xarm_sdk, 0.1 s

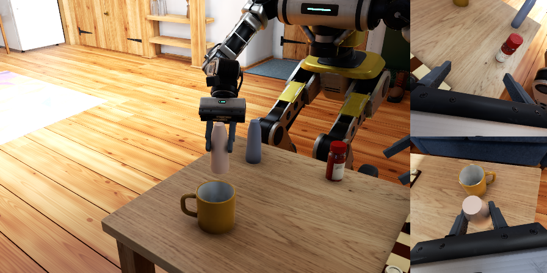R 631 -1 125, 64 35 -68, 48 -88 0, 41. L 429 350 99, 38 -66 -65, -87 -49 -2, 110. Camera 1254 462 533, -70 -57 -44, -62 78 -3
right.set_servo_cartesian([631.0, -0.8, 124.8, -179.8, -47.3, 28.6])
right.set_gripper_position(315)
left.set_servo_cartesian([429.2, 349.6, 99.1, -178.4, -49.7, -62.2])
left.set_gripper_position(850)

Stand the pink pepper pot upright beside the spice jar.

right.set_servo_cartesian([589.1, 39.5, 128.7, -180.1, -47.1, 35.8])
right.set_gripper_position(239)
left.set_servo_cartesian([429.2, 349.6, 99.1, -178.3, -49.7, -62.2])
